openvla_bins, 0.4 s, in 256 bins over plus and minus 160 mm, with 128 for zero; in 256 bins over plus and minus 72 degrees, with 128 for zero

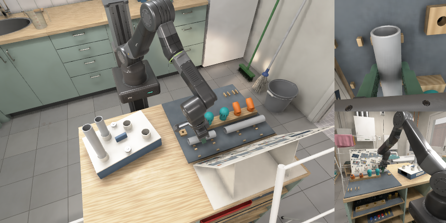R 158 119 917, 29 58 76, -32 -69 65, 33. Base. Camera 800, -5 -67 -74

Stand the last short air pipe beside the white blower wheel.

100 99 101 124 118 138 43 128 128 128
